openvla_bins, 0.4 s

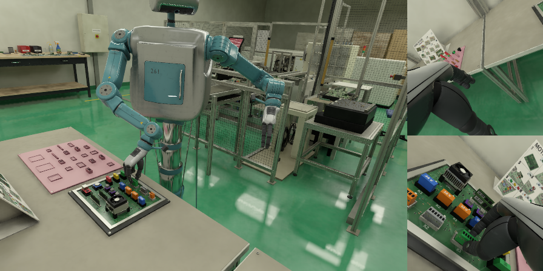R -295 187 1053, -10 94 33, -70 17 -70, 1, tips 15 35 124, 16 56 125, 6 45 62. L 252 16 1038, -6 92 38, 21 -36 91, 96, tips 15 12 123, 21 -106 124, 4 -106 125. Base. Camera 622, 6 -92 -38

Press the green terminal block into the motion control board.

128 132 129 128 128 128 0 128 128 128 128 128 128 128 128 128 128 128 128 128 128 128 255 128 128 128 128 128 128 128 128 128 128 128 128
